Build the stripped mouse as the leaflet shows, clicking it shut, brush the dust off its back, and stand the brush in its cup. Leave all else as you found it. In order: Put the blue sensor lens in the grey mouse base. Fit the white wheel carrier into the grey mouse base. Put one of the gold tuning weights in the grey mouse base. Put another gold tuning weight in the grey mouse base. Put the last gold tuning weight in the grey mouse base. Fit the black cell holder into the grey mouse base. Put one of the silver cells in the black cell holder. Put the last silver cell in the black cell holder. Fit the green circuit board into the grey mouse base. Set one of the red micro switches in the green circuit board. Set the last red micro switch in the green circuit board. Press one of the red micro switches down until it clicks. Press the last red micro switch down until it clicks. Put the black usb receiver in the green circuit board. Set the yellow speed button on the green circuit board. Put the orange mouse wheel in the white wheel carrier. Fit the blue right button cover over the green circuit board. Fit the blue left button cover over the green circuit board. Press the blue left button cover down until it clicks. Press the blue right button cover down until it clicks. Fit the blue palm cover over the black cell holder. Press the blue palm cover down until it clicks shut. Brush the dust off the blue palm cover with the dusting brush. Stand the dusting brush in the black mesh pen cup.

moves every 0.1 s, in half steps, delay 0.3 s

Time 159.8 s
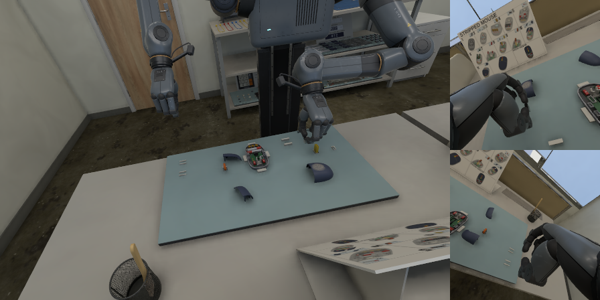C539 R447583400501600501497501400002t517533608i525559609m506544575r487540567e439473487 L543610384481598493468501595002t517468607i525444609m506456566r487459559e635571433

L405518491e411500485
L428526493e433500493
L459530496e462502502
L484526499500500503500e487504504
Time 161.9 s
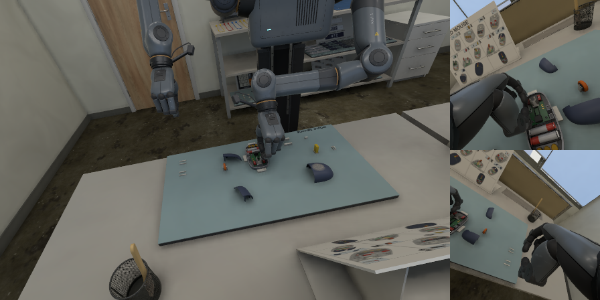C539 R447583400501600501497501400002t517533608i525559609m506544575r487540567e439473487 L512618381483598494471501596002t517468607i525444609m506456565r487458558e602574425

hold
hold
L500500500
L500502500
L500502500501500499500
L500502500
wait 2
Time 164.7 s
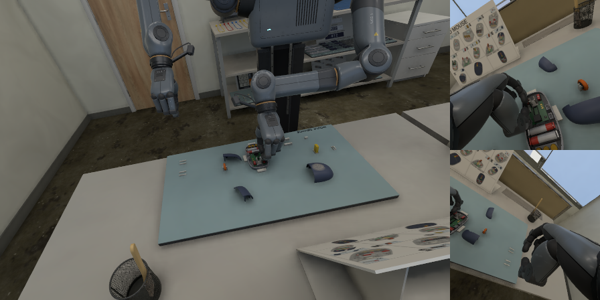C539 R447583400501600501497501400002t517533608i525559609m506544575r487540567e439473487 L512619381484599495471500596002t517468607i525444609m506456565r487458558e602574425

hold
hold
hold
hold
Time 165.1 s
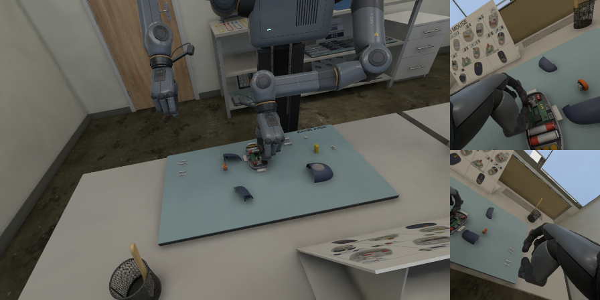C539 R447583400501600501497501400002t517533608i525559609m506544575r487540567e439473487 L512619381484599495471500596002t517468607i525444609m506456565r487458558e602574425

hold
hold
hold
hold
hold
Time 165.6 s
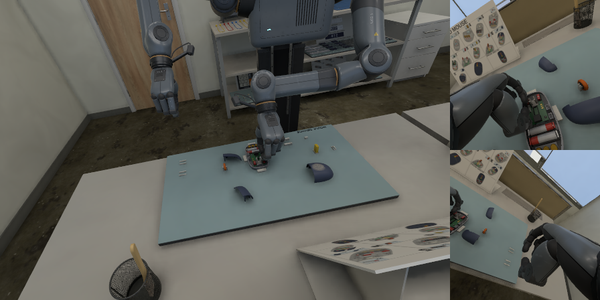C539 R447583400501600501497501400002t517533608i525559609m506544575r487540567e439473487 L512619381484599495471500596002t517468607i525444609m506456565r487458558e602574425

hold
hold
hold
hold
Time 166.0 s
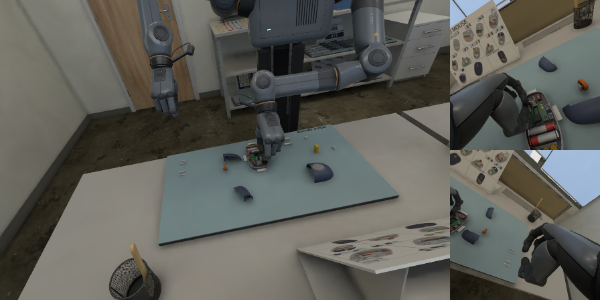C539 R447583400501600501497501400002t517533608i525559609m506544575r487540567e439473487 L512619381484599495471500596002t517468607i525444609m506456565r487458558e602574425

hold
hold
hold
hold
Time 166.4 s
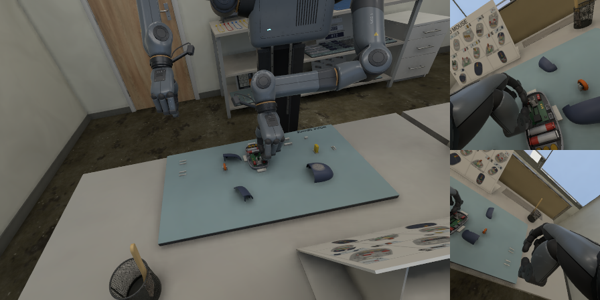C539 R447583400501600501497501400002t517533608i525559609m506544575r487540567e439473487 L512619381484599495471500596002t517468607i525444609m506456565r487458558e602574425

hold
hold
hold
hold
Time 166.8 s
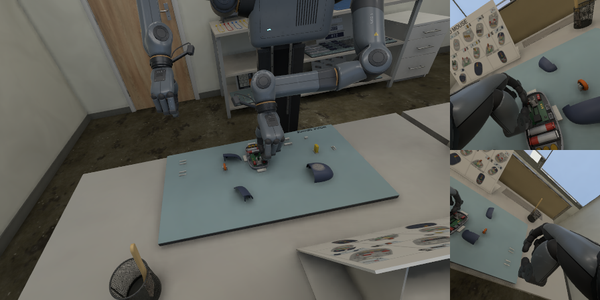C539 R447583400501600501497501400002t517533608i525559609m506544575r487540567e439473487 L512619381484599495471500596002t517468607i525444609m506456565r487458558e602574425

hold
hold
hold
hold
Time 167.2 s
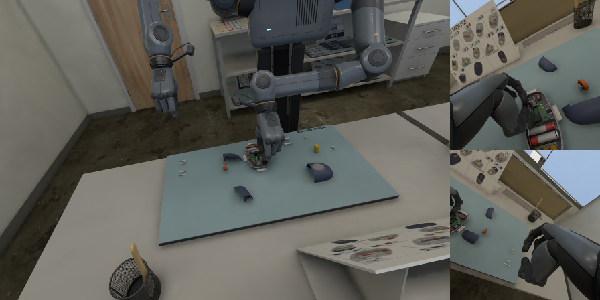C539 R447583400501600501497501400002t517533608i525559609m506544575r487540567e439473487 L512619381484599495471500596002t517468607i525444609m506456565r487458558e602574425

hold
hold
hold
hold
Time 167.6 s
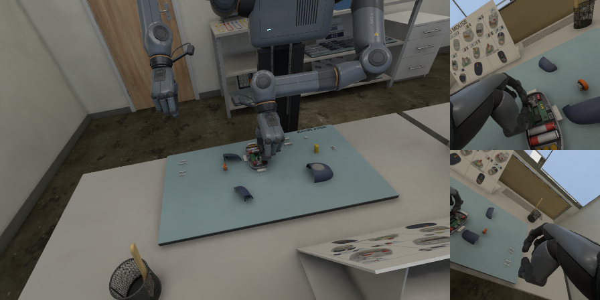C539 R447583400501600501497501400002t517533608i525559609m506544575r487540567e439473487 L512619381484599495471500596002t517468607i525444609m506456565r487458558e602574425

hold
hold
hold
hold
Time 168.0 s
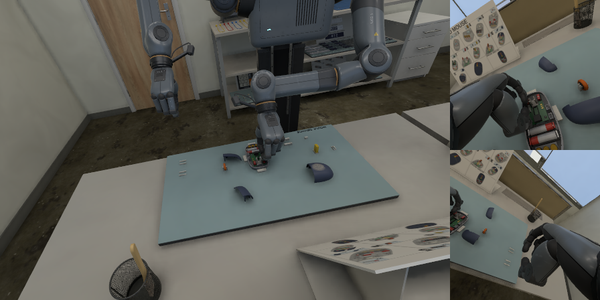C539 R447583400501600501497501400002t517533608i525559609m506544575r487540567e439473487 L512619381484599495471500596002t517468607i525444609m506456565r487458558e602574425

Lt500496499i500503499r500499500
Lt500498499i500502499
Lt500501500i500499500r500501500
Lr500501500
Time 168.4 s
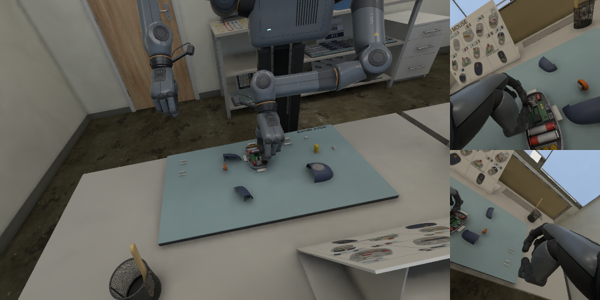C539 R447583400501600501497501400002t517533608i525559609m506544575r487540567e439473487 L512619381484599495471500596002t517468607i525444609m506456565r487458558e602574425

Lt500502500i500498500
Lt500505500i501493500m500500503r500500502
Li501492500m500500506r500501505
Lt500503500m500501507r500501506
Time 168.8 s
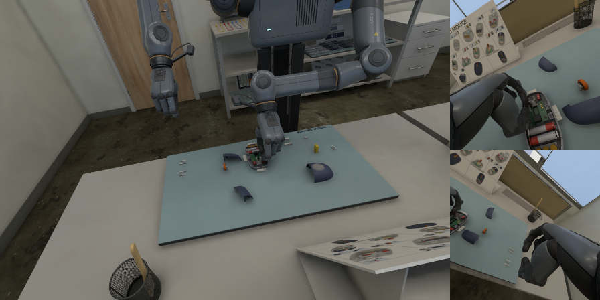C539 R447583400501600501497501400002t517533608i525559609m506544575r487540567e439473487 L512619381484599495471500596003t517469607i525443609m506456565r487459558e602574425

Lm500500506r500501506
L507488501m500500504
L520472503
L544468504500500494500m500500502r500500501
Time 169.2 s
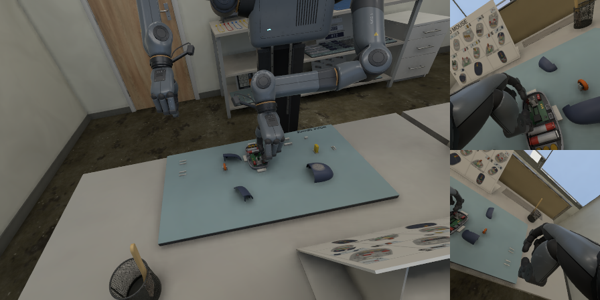C539 R447583400501600501497501400002t517533608i525559609m506544575r487540567e439473487 L512619381484599495471500596010t517473607i526435609m506457571r487460563e602574425

L572474507501498490500e554494497
L589484507500498489500e569494501
L595490506500498489500e575494507
L598496506501498487500e575494512
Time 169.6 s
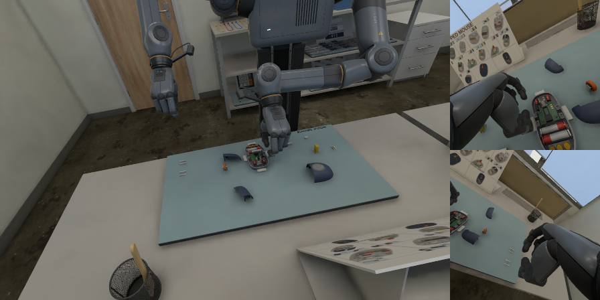C539 R447583400501600501497501400002t517533608i525559609m506544575r487540567e439473487 L519614382486599495471501596011t517473607i526435609m506456574r487460566e606574425

L596502508501498487500e575492518
L591508508500498489500e571490519
L582512508501498490500e562488519
L559516505501498493500
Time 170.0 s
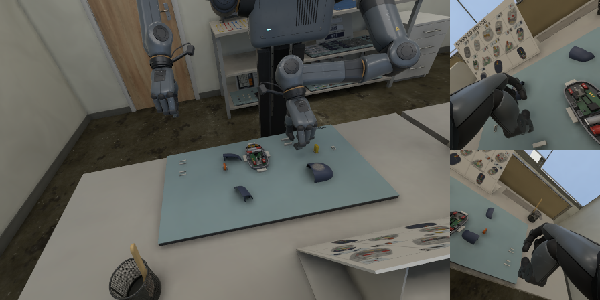C539 R447583400501600501497501400002t517533608i525559609m506544575r487540567e439473487 L540612383495600495469503595011t517473607i526435609m506456575r487460566e622572426

L534518503500500494500
L516516501
L506512500
hold
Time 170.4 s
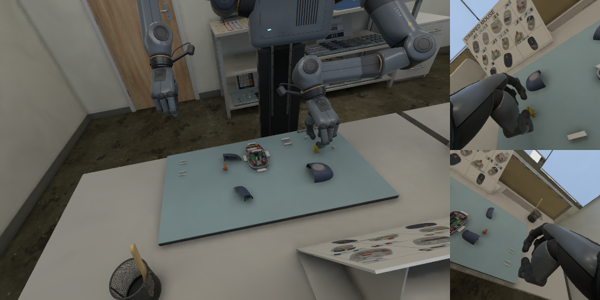C539 R447583400501600501497501400002t517533608i525559609m506544575r487540567e439473487 L555615385500600495468505595011t517473607i526435609m506456575r487460566e635570431

hold
hold
L497506500500498500500
L499512499
L500512500
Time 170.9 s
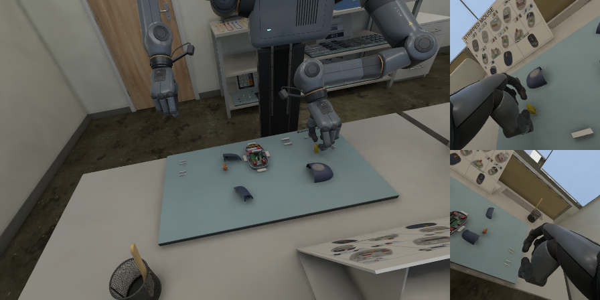C539 R447583400501600501497501400002t517533608i525559609m506544575r487540567e439473487 L556617385502600495469505595011t517473607i526435609m506456575r487460566e636570432

L500506500
L500502500
hold
hold
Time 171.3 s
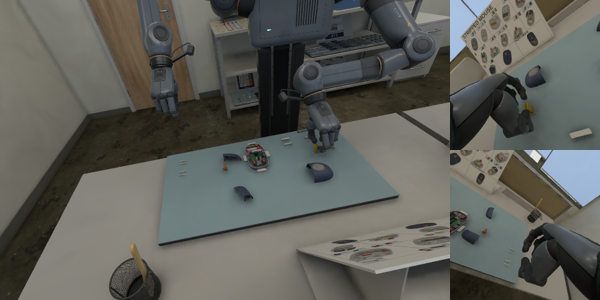C539 R447583400501600501497501400002t517533608i525559609m506544575r487540567e439473487 L556619385502600495468505595011t517473607i526435609m506456575r487460566e636571432

Lt500496500i499505500
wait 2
Lt500498500i499505500
Li500505500
Lt500498500i500505500
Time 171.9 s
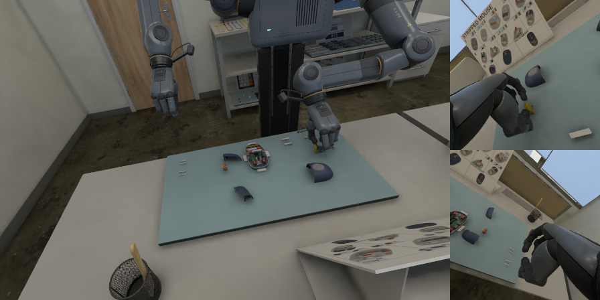C539 R447583400501600501497501400002t517533608i525559609m506544575r487540567e439473487 L556619385502600495468505595007t517470607i525438609m506456575r487460566e636571432

Lt500502500
L500502500t500499500i500502499m500500499
Lt501497499i500503498m500500497r500500497
Li500502498
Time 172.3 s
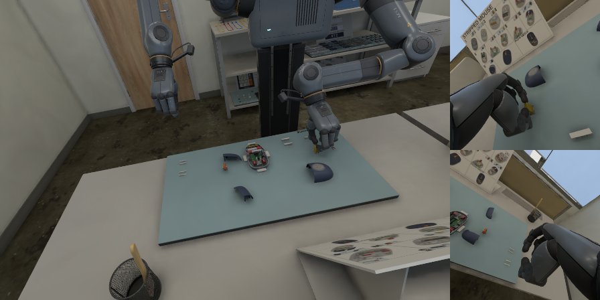C539 R447583400501600501497501400002t517533608i525559609m506544575r487540567e439473487 L556619385502600495468505595003t517469607i525443609m506456575r487460566e636571432

L500498500t501495498i500504498m500500497r500500497
L500490500t501496499m500500497r500500497
L494478500m500500497r500500497
L482466499m500500497
